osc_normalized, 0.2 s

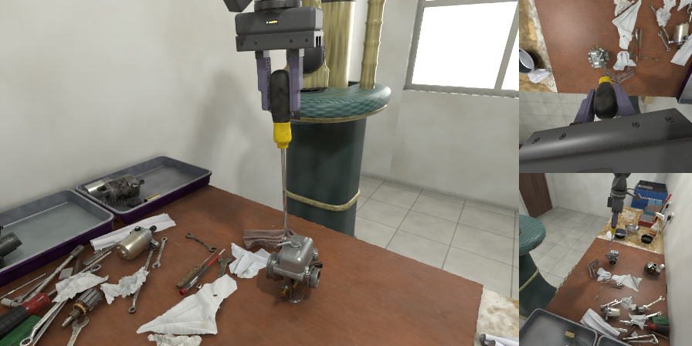R 542 237 345, -1 3 -100, 25 -97 -3, 33. Camera 926 498 437, -71 -57 -41, -61 79 -3

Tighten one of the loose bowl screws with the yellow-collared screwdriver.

[0.019, 0.009, -0.001, -0.011, 0.019, -0.449, 0.57]
